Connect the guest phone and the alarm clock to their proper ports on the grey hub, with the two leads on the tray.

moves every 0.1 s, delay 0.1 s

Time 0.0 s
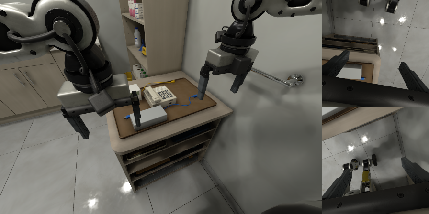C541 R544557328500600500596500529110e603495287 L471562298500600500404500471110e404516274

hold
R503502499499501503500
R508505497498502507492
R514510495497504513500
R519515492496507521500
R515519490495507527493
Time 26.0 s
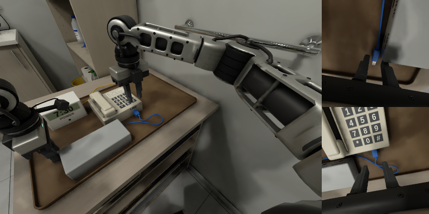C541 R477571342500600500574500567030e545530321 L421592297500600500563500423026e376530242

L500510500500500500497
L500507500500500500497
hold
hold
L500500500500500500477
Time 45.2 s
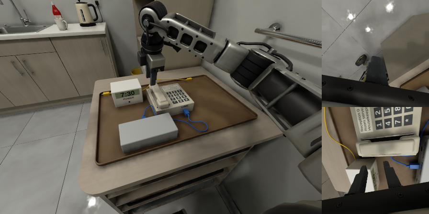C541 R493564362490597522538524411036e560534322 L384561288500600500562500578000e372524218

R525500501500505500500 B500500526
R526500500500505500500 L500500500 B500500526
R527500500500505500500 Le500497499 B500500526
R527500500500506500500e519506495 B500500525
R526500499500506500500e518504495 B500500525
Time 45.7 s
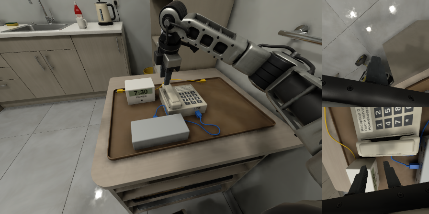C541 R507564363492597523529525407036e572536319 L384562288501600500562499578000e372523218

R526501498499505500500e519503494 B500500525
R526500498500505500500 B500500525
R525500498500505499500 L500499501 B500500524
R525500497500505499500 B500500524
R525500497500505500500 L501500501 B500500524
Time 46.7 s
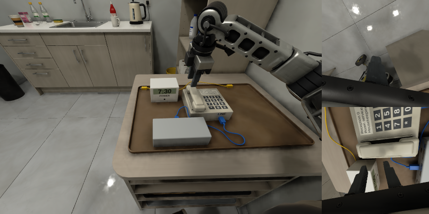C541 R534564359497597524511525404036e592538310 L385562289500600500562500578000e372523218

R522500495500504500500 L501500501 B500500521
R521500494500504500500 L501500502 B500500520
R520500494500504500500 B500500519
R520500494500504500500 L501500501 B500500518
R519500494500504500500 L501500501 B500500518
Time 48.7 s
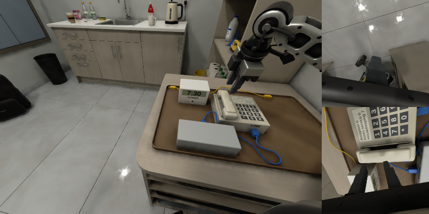C541 R566564348503597524488524404036e614535288 L387562292500600500565500576000e372522223

R505500498500501500500 L501500502 B500500502
R504500498 L501500502 B500500502
L501500502500501500500
R501500499 L501500502
R502500499500501500500 L501500502
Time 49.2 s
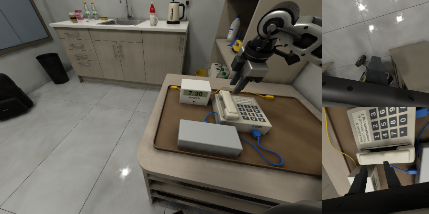C541 R568564347503597524487524404036e615535287 L387562293500600500566500575000e372522224

hold
hold
hold
R505500502
R512500505
R523501509
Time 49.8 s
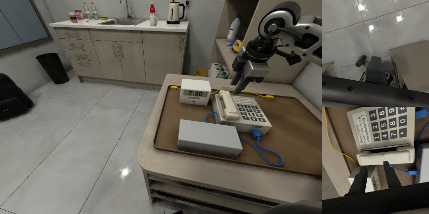C541 R570564347504597524486524404036e616534285 L387562293500600500566500575000e372522224

R533501513500501500500
R542501516
R547501519500501500500
R550501520
R550500520500501500497
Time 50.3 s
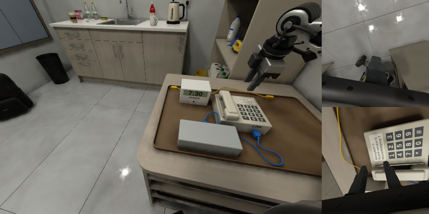C541 R590564355504597523485524404036e619533281 L387562293500600500566500575000e372522224

R549500519500501500497
R548501519500501500500
R546506519500501499500
R543513518500501499500
R539523516500501499500
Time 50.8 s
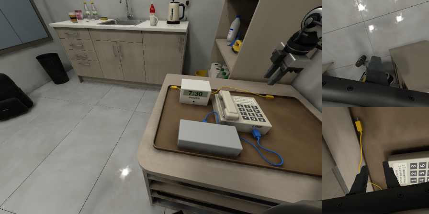C541 R616566365504597523483523404033e617534284 L387562293500600500566500575000e372522224

R534531514500501500500
R528534512500501500500
R523531510500501499500
R516523507500501499500
R510515504
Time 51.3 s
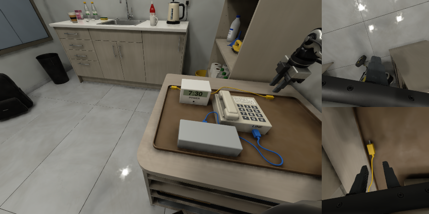C541 R632582371504597522481522404033e613538290 L387562293500600500566500575000e372522224

R504507502
hold
hold
hold
hold
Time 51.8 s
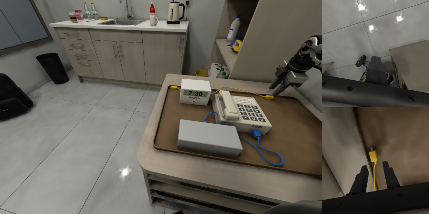C541 R633584372504597522481522404033e613538290 L387562293500600500566500575000e372522224

R502505501500500500497
R504510502500500500493
R505515503
R505516504
R505515503
R503513503
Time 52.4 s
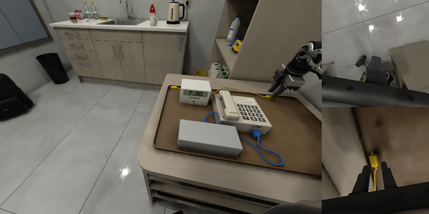C541 R636591373504597522481522404026e610540293 L387562293500600500566500575000e372522224

R501509502
R500506502
R500503500
R499501498
R499500494
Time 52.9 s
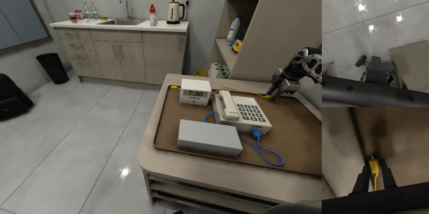C541 R636594374505597522481523404026e610541293 L387562293500600500566500575000e372522224

R498500490
R498500488499500499500
R498501489497500497500
R500501494493500493500
R501502499489500490500
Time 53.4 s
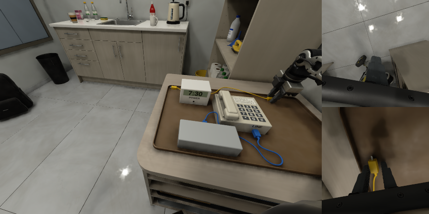C541 R635594369508598519482520404026e613541289 L387562293500600500566500575000e372522224

R500502502486501488500
R501501501486502488500
R501499501489502489500
R501499501492502491500
R500500501495501494500
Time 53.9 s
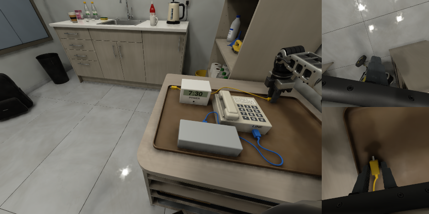C541 R636595369527596497482502402026e602541302 L387562293500600500566500575000e372522224

R500500500
hold
R500500500500500500474
hold
hold
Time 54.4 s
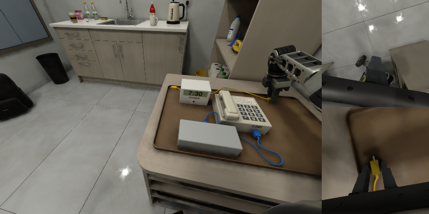C541 R636595369531595494481500402016e601542303 L387562293500600500566500575000e372522224

hold
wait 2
R500496500
R501489500
R501479500
R500470499
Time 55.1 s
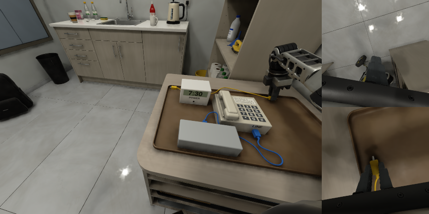C541 R636590369531595494481500402016e601540303 L387562293500600500566500575000e372522224

R498462499
R497457499500498500500
R490458498500494500500
R482463495500490500500
R469473492500485500500
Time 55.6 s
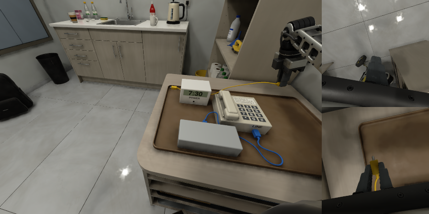C541 R632569368531595497489500401016e604533300 L387562293500600500566500575000e372522224

R459482490500480500500
R451491488499477500500
R447497486499476501500
R444501485499476501500
R444502486499476501500
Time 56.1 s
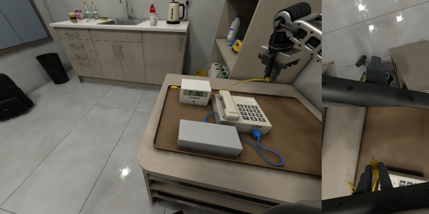C541 R606564362531595509530500404016e612534292 L387562293500600500566500575000e372522224

R444501486499476501500
R443501486500476501500e500499501
R443501486500476501500e497498504
R443501486499476501500
R443501486499476501500
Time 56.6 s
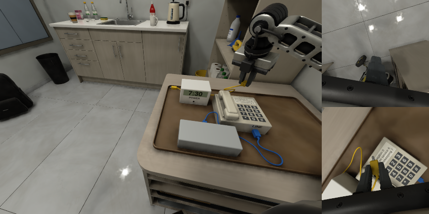C541 R577564355524595521568500426016e611534293 L387562293500600500566500575000e372522224

R443501486500476501500
R443500486500476500500
R444501486500476500500
R450501487500479501500
R457501488499482501500
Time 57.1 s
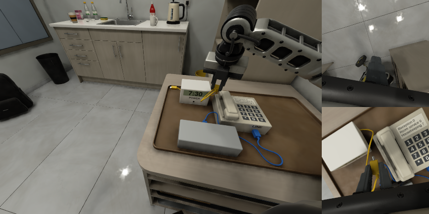C541 R548565347513595529592500461016e602536302 L387562293500600500566500575000e372522224

R469501491499487500500e486497512
R481501495500492500500e493493506
R492500498500496501500e497495502
hold
R500501500500500500500
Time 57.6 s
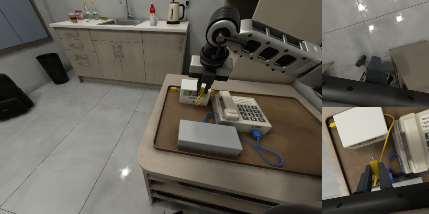C541 R538565345508595530597500475016e599534305 L387562293500600500566500575000e372522224

hold
hold
hold
R499500501 L500500501 B500500498
L501500502 B500500497
R498500501 L502500502500501500500 B500500495
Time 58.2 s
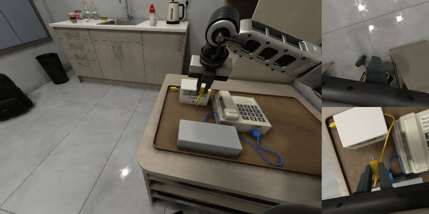C541 R538565345508595530597500474016e598534306 L388562294500600500566500575000e373522225

R497500500500499500500 L502500502 B500500494
R496499501 L501500502 B500500493
R495500501500499500500 L501500502 B500500492
R494500502500499500500 L501500502 B500500491
R493500502500498500500 L502500503500501500500 B500500489
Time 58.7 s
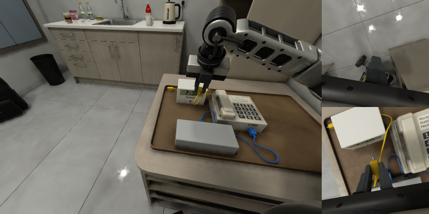C541 R536565345508595530597500476016e596534307 L388562295500600500566500575000e373522226

R492500502500498500500 B500500488
R492500502500498500500 L502500502 B500500487
R490500502500498500500 L501500502 B500500486
R489500503500497500500 L501500503500501500500 B500500485
R488500503500497500500 L501500502 B500500484
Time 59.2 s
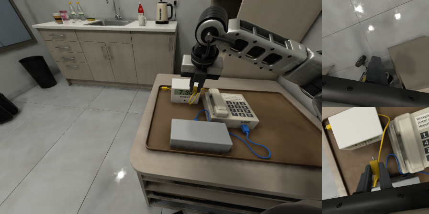C541 R531565347507595530598500480016e593535310 L389562296500600500567500574000e373521227

R487500502500497501500 L502500502 B500500483
R486500502500497501500 B500500482
R485500503500497500500 L501500502 B500500481
R484500503500496500500 L501500502500501500500 B500500480
R483500502500496500500 L501500502 B500500479
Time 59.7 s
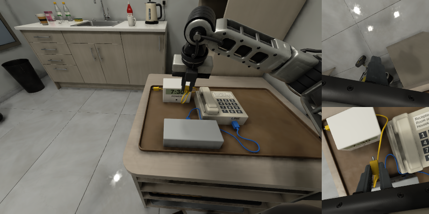C541 R523565348504595531599500486016e587535313 L390562297500600500568500573000e373521228

R482500502501496500500 L501500501 B500500478
R481499502501496500500 L501500501 B500500478
R481500502500496500500 L501500501 B500500478
R480500502500495500500 L501500501 B500500477
R480500502500495500500 L501500501 B500500476
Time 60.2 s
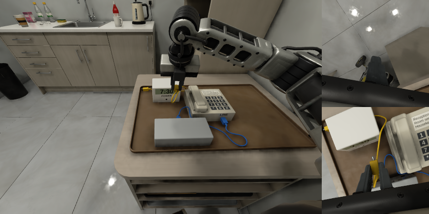C541 R513565349502595531600500494016e579534317 L390562298500600500568500573000e373521229

R480500501500496500500 L501500502 B500500476
R479500500500496500500 L501500501500501500500 B500500475
R478500500500495500500 L500500501 B500500475
R478500500500495501500 B500500475
R477500500500495501500 B500500475
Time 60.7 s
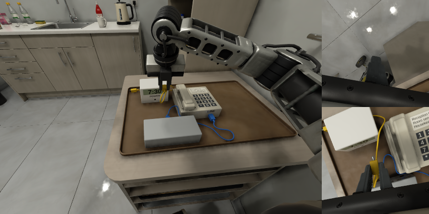C541 R502565350499595531600500502016e570534320 L391562298500600500569500572000e373521230

R477500499500495500500 B500500475
R477500499500495500500 L501500500 B500500474
R478500498500495500500 B500500474
R478500498500495500500 B500500475
R477500497500495500500 B500500475
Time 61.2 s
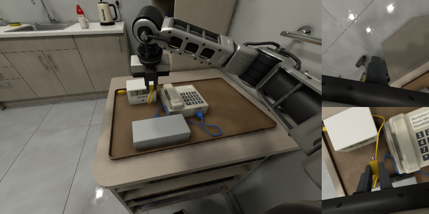C541 R490565349497595531599500511016e560533321 L391562298500600500569500572000e373521230

R477500497500495500500 L499500500 B500500475
R477500497500495500500 B500500475
R478499496500495500500 B500500476
R478499495500495501500 L499500499 B500500476
R479500495500495501500 B500500477
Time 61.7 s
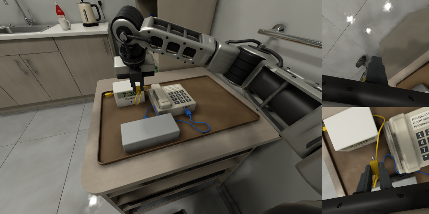C541 R477565347494595530598500521016e550532322 L391562298500600500569500572000e373521230

R479500496500495500500 L500500499 B500500477
R479500495501495500500 L500500499 B500500478
R480500495501495500500 L499500499500499500500 B500500478
R481500495500496500500 L499500499 B500500479
R481500494500496500500 L499500499 B500500480
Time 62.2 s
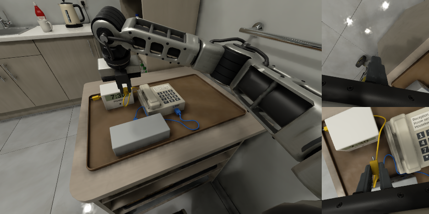C541 R467565345491595530596500529016e541531321 L390562298500600500568500573000e373521229

R482500494500496500500 L499500498 B500500481
R483500494500496500500 L499500498 B500500482
R484500494500496500500 L499500499 B500500483
R484500494500496500500 L499500499500499500500 B500500484
R485500495500496500500 L499500498 B500500484
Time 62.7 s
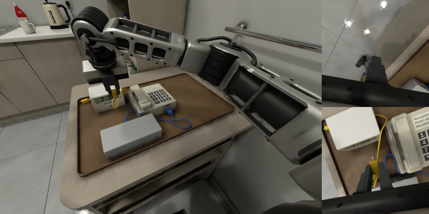C541 R457565342489595529593500536016e533530319 L390562297500600500568500573000e373521228

R486500495500497500500 L499500498 B500500485
R487500495500497501500 L499500498 B500500487
R488500495500497501500 L498500498 B500500488
R489500495500497500500 L498500498 B500500489
R490500495500498500500 L499500498500499500500 B500500490
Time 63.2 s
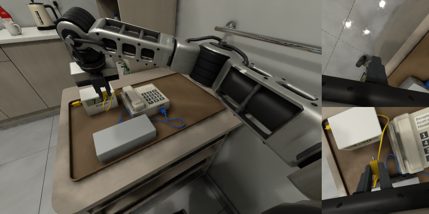C541 R451565339487595529591500541016e528529318 L389562296500600500568500574000e373522227

R490499495500498500500 L499500498 B500500492
R492499496500498500500 L499500498 B500500493
R493500497500498500500 L498500497 B500500494
R494501497 L498500498500499500500 B500500495
R495500498500499500500 L498500498 B500500496
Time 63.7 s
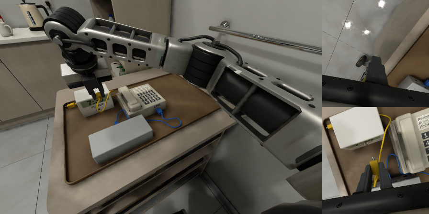C541 R446565337486595528590500544016e524529316 L388562295500600500567500574000e373522226

R496500498500499500500 L499500498
R496500498500499500500 L499500497
R497500498500499500500 L498500497500499500500
R498500499 L498500498
hold
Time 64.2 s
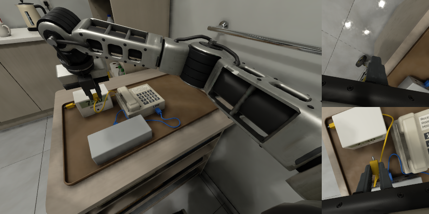C541 R445565336486595528589500546016e523529316 L387562293500600500566500575000e372522225

hold
hold
R496501499 L502496504501500499500
R492503499500499500500 L505492510501500497500
R489510498500498500500 L511489520502501495500
R489520498500497500500 L516489530503501493500
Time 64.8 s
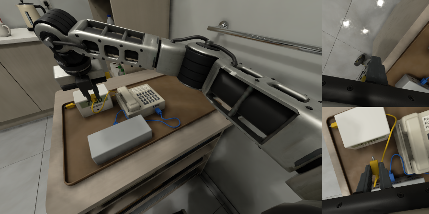C541 R442567336485595528588500547016e520529315 L390559298504600502566496575000e373521228

R491533499500497500500 L521491541504501492500
R494541499500496500500 L525494549505501490500
R497542499500496500500 L528497553505500489500
R499537500500497500500 L528499553505500489500
R500527500500498500500 L528500554505500490500
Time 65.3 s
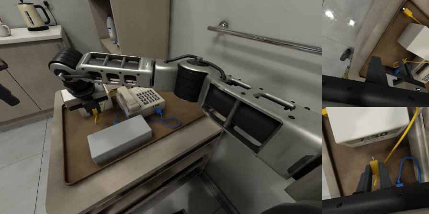C541 R439586335484595527585500552016e519539314 L403556323522597509565479573000e380519248

R500517500 L528500554505500490500
R500508499 L528499554505500490500
L527500553505500489500
R500500500 L526504550505499489500
L524509547505499490500
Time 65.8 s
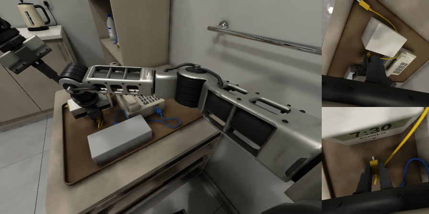C541 R439591335484595527585500553016e520541314 L418556351540590516558461571000e398521271

L519517538505499491500
L514522528504499492500
L507520517503499494500
L504514509502499497500
L501508504
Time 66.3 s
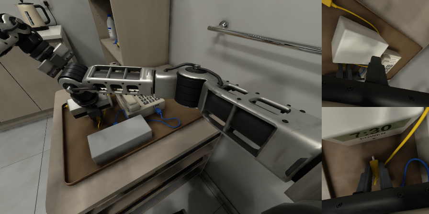C541 R439591335484595527585500553016e519541314 L425565364551583522552450569000e412527281

hold
L500500500500500500500
hold
hold
hold
R499500503 L499503500
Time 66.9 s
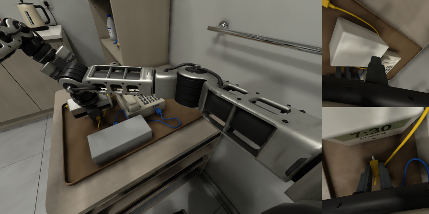C541 R439591335484595527585500553016e520541314 L425566364551583522552450569000e412528282

R499501507 L499508500
R497501512 L499514500
R497502515500499500500 L500517500
R497501513 L499516500
R498501510 L500513500
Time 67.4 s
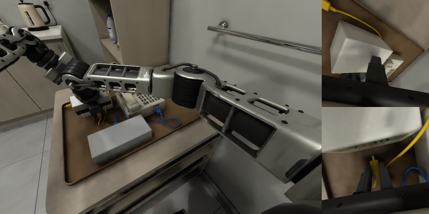C541 R438591341484595526584500554016e517541313 L425573364551583522552450569000e411531281

L500510499
L500510499
R500501501 L500512499
L500513500
hold
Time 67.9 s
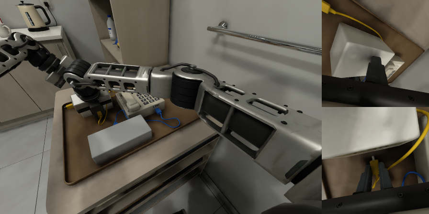C541 R437591342484595527584500554016e517541313 L424574364552582524551448569000e410532281

hold
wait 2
R499501502
R499502503
R499502502
hold
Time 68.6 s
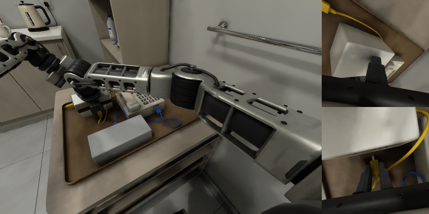C541 R437592343484595527584500554016e516541313 L424573364552582524551448569000e410532281

hold
R499501503
R498501504
R496501505
R496501506
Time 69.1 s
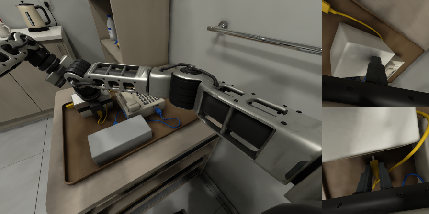C541 R437592344484595527584500554016e515541312 L424573364552582524551448569000e410532281

R496501507
R495501508500500501500
R494501510501500501500
R493502511
R493502512502500501500
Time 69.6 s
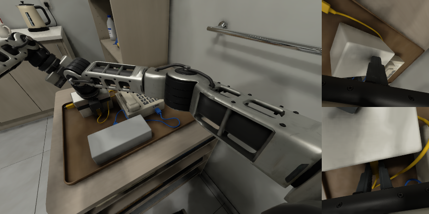C541 R435592347484595526584500554016e512540310 L424573365551582524551448569000e410532281

R493502511502500502500
L501514499
hold
hold
R496502508
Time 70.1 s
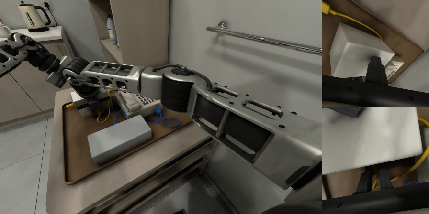C541 R434592347484595526585499553016e511540310 L424574365551582525551448568000e409532281

R497502506502500502500
R499502503501500501500
R500502501500500500500
R500502500
hold
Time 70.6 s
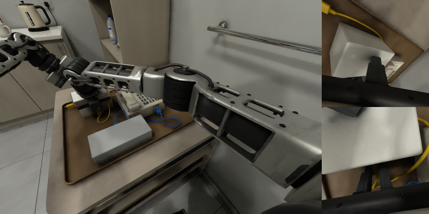C541 R435592347484595527585500553016e512540310 L424573364552582524551448568000e409532281

hold
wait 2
R500502500499500500506 L501513499
R500502501
R500502501499500500510 L501510499
R500501501500500500508 L501503498498501501500
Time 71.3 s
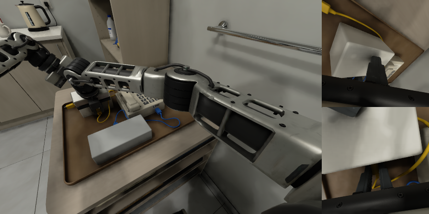C541 R435592347483595526585500553026e513540310 L424573364551582524551448569000e410532281

R500497501500500500503 L500495495498503501510
R500490499 L498485485497508503507
R501482497 L494480474497515505500
R501473497 L491481461498523509505
R502467497 L487489450497529512513
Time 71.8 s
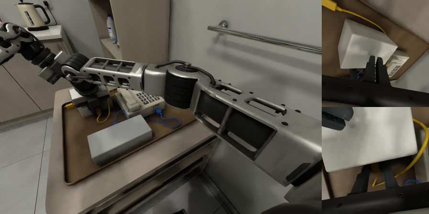C541 R435587346483595526585500553029e514536311 L423567356549586513564454561004e405527277

R504463492 L479494446498533514500
R506464486e507487505 L473496449500535514508
R508471481 L464498455501536514500
R508480478 L456500461503536514504
R507488482 L450502470504535514500
